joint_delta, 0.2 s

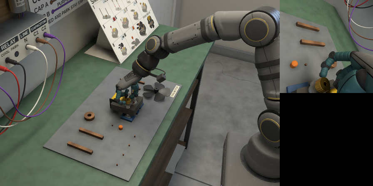R joints 42 26 24 101 31 37 -74, 520 -91 934, -4 1 -100, 87 49 -2, 8, tips 4 24 91, 25 52 92, 6 37 59. Torso joints 531. Base. Camera 296 652 1608, 18 -75 -63, -96 -26 3

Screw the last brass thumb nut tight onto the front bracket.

R500500500500500500500492t505509498i495492497m500500499 B500500500
